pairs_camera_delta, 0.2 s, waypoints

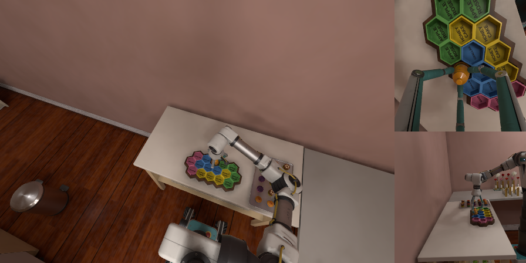R 116 185 1088, 7 43 90, -98 18 -1, 36, tips 0 -22 199, 21 14 199, -22 13 199. Base. Camera 1087, 0 -52 -86

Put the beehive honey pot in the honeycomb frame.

position x=+0 y=+4 z=+7 rotation rx=+0.0 ry=+0.1 rz=-0.6 grip=-14 thumb thumb_x=+0 thumb_y=+9 thumb_z=-2 index index_x=-15 index_y=-7 index_z=-4 middle middle_x=+14 middle_y=-9 middle_z=-5 | base forward=+0 left=-1 turn_left=+0.0
